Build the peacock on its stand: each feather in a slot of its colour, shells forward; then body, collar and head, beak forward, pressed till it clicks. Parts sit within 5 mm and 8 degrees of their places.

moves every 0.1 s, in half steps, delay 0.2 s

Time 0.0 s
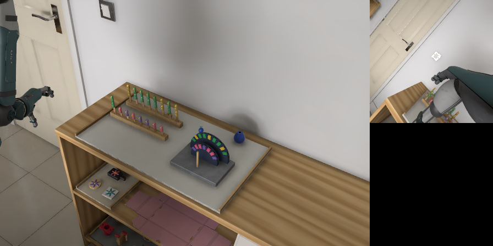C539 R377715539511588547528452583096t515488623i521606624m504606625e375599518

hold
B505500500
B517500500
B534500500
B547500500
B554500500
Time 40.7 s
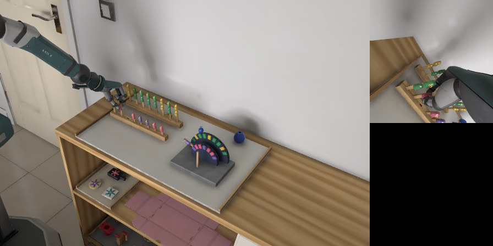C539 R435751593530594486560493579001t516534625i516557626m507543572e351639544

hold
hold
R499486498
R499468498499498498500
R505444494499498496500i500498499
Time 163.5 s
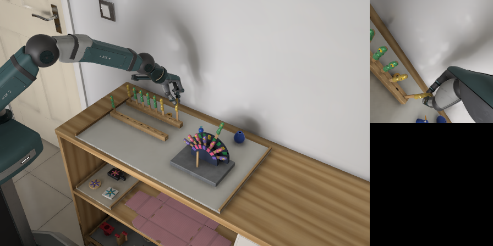C539 R493736582526595481560500580000t515534625i516557626m507543573e394652526

R442434480498496501500
R432432477498494501500
R430434476497494499500
R432436475
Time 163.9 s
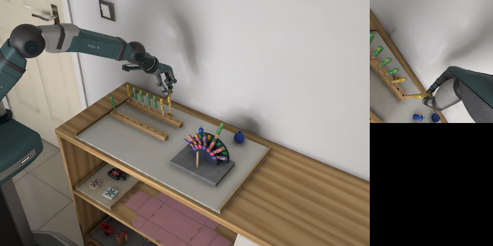C539 R484723579527594481558500581000t515534625i516557626m507543573e387642522

R434436477498496501500
R444446482498496501500
R458460486498496501500
R477478493
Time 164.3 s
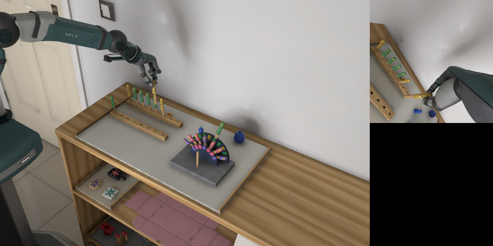C539 R470709574529594481556500583000t515534625i516557626m507543573e373630516

hold
hold
hold
hold
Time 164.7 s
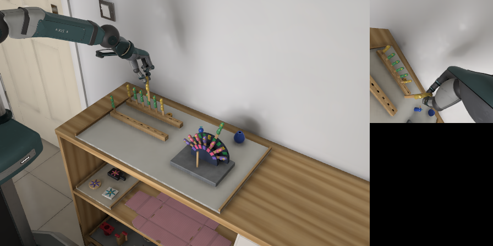C539 R466705573529594481555500584000t515534625i516557626m507543573e367626513

hold
B506500500
B518500500
B532500500
B544500500
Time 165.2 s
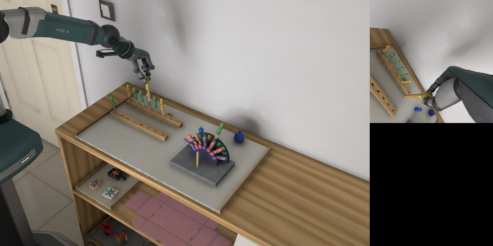C539 R466705573529594481555501584000t515534625i516557626m507543573e368626512

B554500500
B561500500
B566500500
B568500500
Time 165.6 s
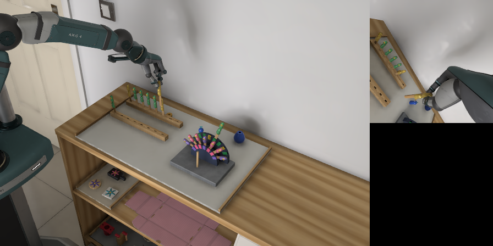C539 R480706563529594481555501584000t515534625i516557626m507543573e381626503

B567500500
B563500499
B557500499
B548500500
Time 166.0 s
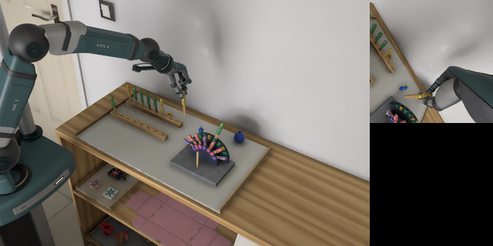C539 R502706547529594481555501584000t515534625i516557626m507543573e404626487

B537500500
B524500500
B511500500
hold
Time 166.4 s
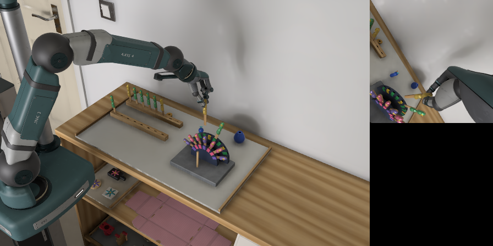C539 R519706535529594481555501584000t515534625i516557626m507543573e420626475

hold
hold
hold
hold
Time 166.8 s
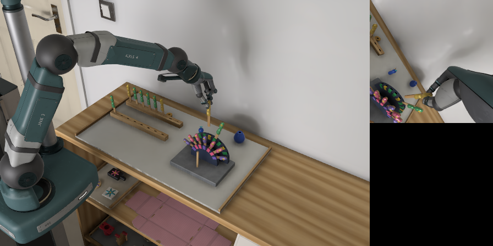C539 R521706534529594481555501584000t515534625i516557626m507543573e422626473

hold
R501514497
R503530497499500498500
R504536499
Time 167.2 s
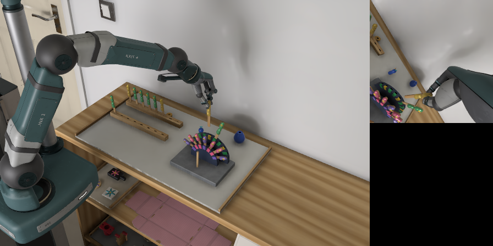C539 R521706533529594481555501584000t515534625i516557626m507543573e422626473

R504532499
R502524499
R500516500
hold
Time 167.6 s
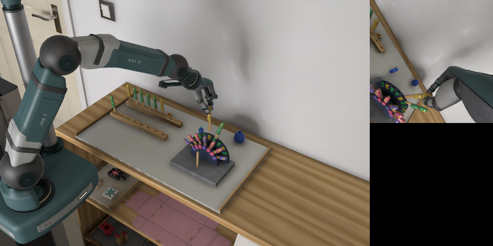C539 R522712533529594481555500584000t515534625i516557626m507543573e424627474

hold
hold
hold
hold
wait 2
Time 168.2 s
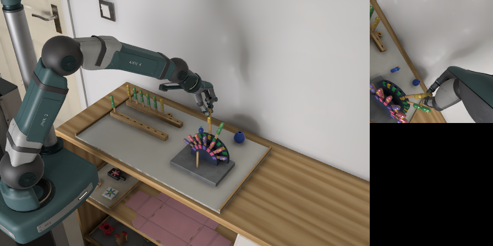C539 R522714533529594481555500584000t515534625i516557626m507543573e425628475

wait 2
R502502499
R502506499
R502508499
R503506501
R501506502
R500506500
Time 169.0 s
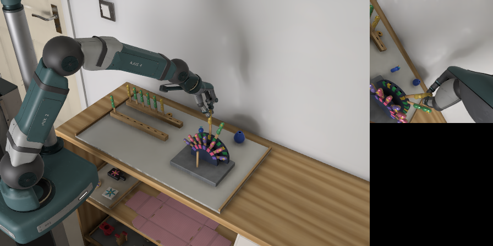C539 R522715533529594480555500584000t515534625i516557626m507543573e426628475

hold
hold
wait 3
R500506500
R501512497
